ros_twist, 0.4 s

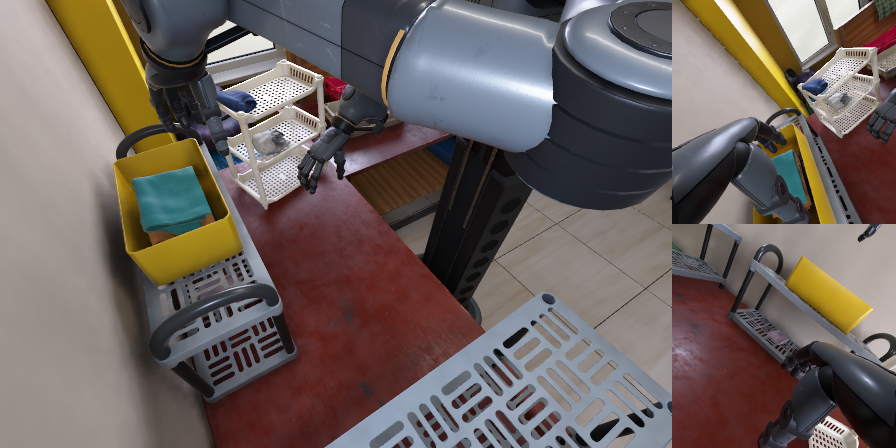R 324 -114 157, 14 11 -98, 92 34 17, 88, tips 17 -6 124, 28 98 125, 6 99 125, -17 98 121. L 553 55 468, 0 2 -100, -38 93 1, 89, tips 17 6 124, 28 -99 125, 6 -99 125, -17 -99 121. Base. Camera 500 534 743, -19 -63 -75, -94 33 -3

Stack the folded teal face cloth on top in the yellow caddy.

right_twist: {linear: {x: -0.014, y: -0.002, z: 0.034}, angular: {x: -0.01, y: 0.04, z: 0.00}}
right_gripper: {position: 0.088}
right_thumb: {thumb_x: 0.000, thumb_y: 0.000, thumb_z: 0.000}
right_index: {index_x: 0.000, index_y: 0.000, index_z: 0.000}
right_middle: {middle_x: 0.000, middle_y: 0.000, middle_z: 0.000}
right_ring: {ring_x: 0.000, ring_y: 0.000, ring_z: 0.000}
left_twist: {linear: {x: -0.115, y: 0.104, z: -0.037}, angular: {x: -0.02, y: -0.01, z: 0.39}}
left_gripper: {position: 0.089}
left_thumb: {thumb_x: 0.000, thumb_y: 0.000, thumb_z: 0.000}
left_index: {index_x: 0.000, index_y: 0.000, index_z: 0.000}
left_middle: {middle_x: 0.000, middle_y: 0.000, middle_z: 0.000}
left_ring: {ring_x: 0.000, ring_y: 0.000, ring_z: 0.000}
cmd_vel: {linear: {x: 0.000, y: 0.000}, angular: {z: 0.000}}
